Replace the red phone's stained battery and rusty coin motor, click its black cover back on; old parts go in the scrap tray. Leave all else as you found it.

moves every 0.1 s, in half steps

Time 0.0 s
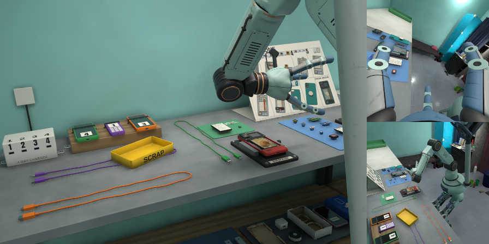C519 R587555481599507514514504401142t500418647i571541647m429541647e560483428

hold
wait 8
R500500500502500502500t500501500i499500500m501500500
R502502498509502507500t500512500i490494500m510494500
R503506494517504515500
R505512492528508522500t500510499i491495499m509495499
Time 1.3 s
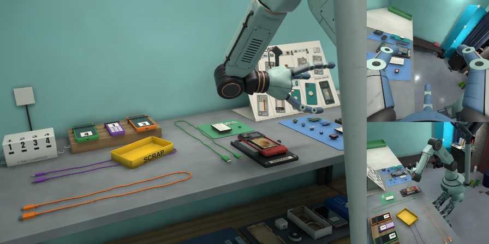C519 R587556481598514513511514402125t500429647i561535647m439535647e561482427

R505518490536510527500t500507499i491495499m509495499
R503520486541514533500t500506500i490495500m510495500
R501522486543518537500t500505500i490494500m510494500
R497524486545522536500t500506500i489494500m511494500
R493524487547524536500t500507500i490494500m510494500
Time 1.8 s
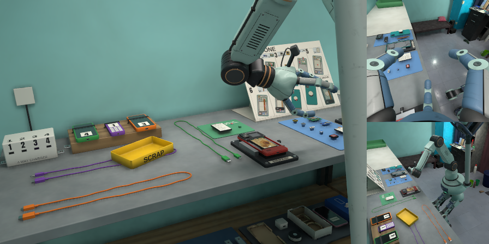C519 R587562477592539508485551416096t500439646i546527647m454527647e565476422

R489522489545526536500t500508500i490494499m510494499
R487522489543528535500t500509500i490494495m510494495
R485522489543530533500t500509500i490494491m510494491
R481520492543530533500t500509500i488493488m512493488
R477518492541534535500t500511495i489494491m511494491
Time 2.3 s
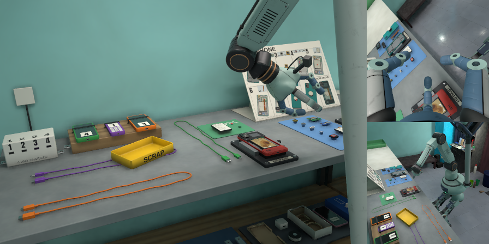C519 R582569474577564507447569451060t500453646i529517636m471517636e570471416

R477516492539534533500t500512492i496498495m504498495
R475514494537536533500t500512489i498498498m502498498
R471512494537538533500t500513490i498499499m502499499
R470508498535540533500t500509497i495497498m505497498
R470508498535542533500t500509500i484491491m516491491
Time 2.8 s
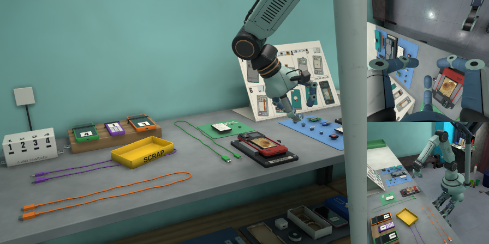C519 R574573473557582508418557499037t500472634i522513631m478513631e575467410

R470506498533544533500t500495503i500500501m500500501
R468504501531544532500t500497498i504502503m496502503
R468500503529544532500t500502496i505503503m495503503
R466498503527544532500t500503497i503502501m497502501
R466496503525546534500
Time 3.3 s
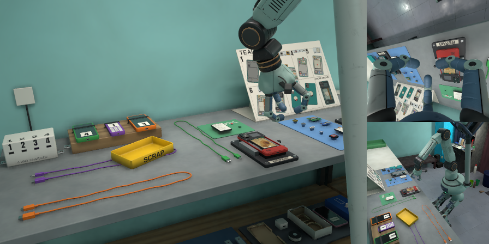C519 R564574473534593513416524548036t500473632i522513632m478513632e579464404

R468494505523546534500
R468492507523546534500
R467488509523548534500
R469486509519548533500
R469484511517548535500
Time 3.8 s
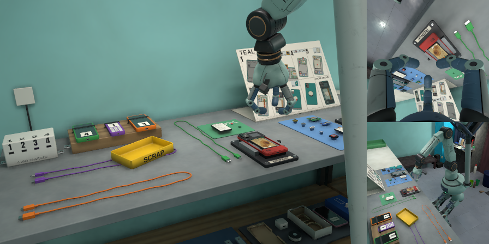C519 R555571476512597522444488582038t500473632i523514632m477514632e583462398

R471482510517548537500
R473478512515548535500
R473476512513548535500
R473474514513550537500
R477472514513548539500
